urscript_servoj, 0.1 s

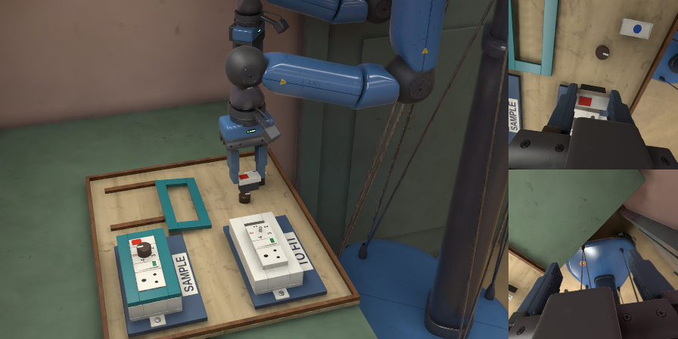R joints -29 14 95 0 -109 29, 461 -4 148, 0 0 -100, 0 -100 0, 94. L joints 32 -9 116 1 -106 -82, 328 369 111, 0 -1 -100, -77 -64 0, 44. Torso joints 741. Base. Camera -26 1311 775, 28 -79 -55, -94 -34 0
servoj([-0.5063, 0.2438, 1.6638, 0.0004, -1.9073, 0.5067]) # right
rq_move(0) # right
servoj([0.5635, -0.1634, 2.0196, 0.0119, -1.8588, -1.4390]) # left
rq_move(137) # left
set_torso([0.741])
set_base([0.000, 0.000, 0.0000])

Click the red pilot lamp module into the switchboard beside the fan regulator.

servoj([-0.5067, 0.2443, 1.6629, -0.0002, -1.9072, 0.5069]) # right
servoj([0.7405, -0.1417, 1.9936, 0.0026, -1.8531, -1.6534]) # left
rq_move(163) # left
set_base([0.000, 0.000, -0.0003])
